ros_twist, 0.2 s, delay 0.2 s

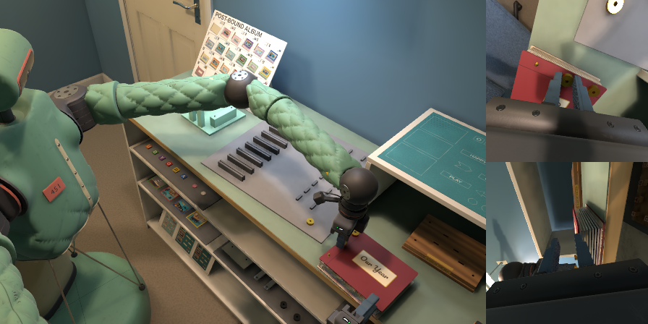R 1029 -173 880, 58 81 1, 9 -5 -99, 26. L 958 -2 880, 0 0 -100, 41 91 0, 19. Base. Camera 822 -704 1758, -14 73 -67, 98 20 1

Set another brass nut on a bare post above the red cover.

right_twist: {linear: {x: 0.000, y: 0.000, z: 0.000}, angular: {x: 0.00, y: 0.00, z: 0.00}}
right_gripper: {position: 0.026}
left_twist: {linear: {x: 0.001, y: -0.001, z: -0.001}, angular: {x: 0.00, y: 0.01, z: 0.12}}
left_gripper: {position: 0.030}
cmd_vel: {linear: {x: 0.000, y: 0.000}, angular: {z: 0.00}}
